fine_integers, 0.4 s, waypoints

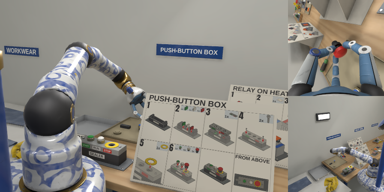R 593 -106 132, -31 -74 -59, 13 58 -80, 28, tips 0 -9 146, 26 13 146, -24 13 146. Base. Camera -443 -376 468, 93 28 -23, 29 -96 3
59278,-10552,13246,-3876,-25870,12892,2759,0,-876,14552,2585,1341,14627,-2436,1278,14639,0,0,0

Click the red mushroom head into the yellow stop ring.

59318,-8933,14886,-7428,-27438,10801,1307,0,380,13862,387,244,13630,-150,279,13551,7,1,0
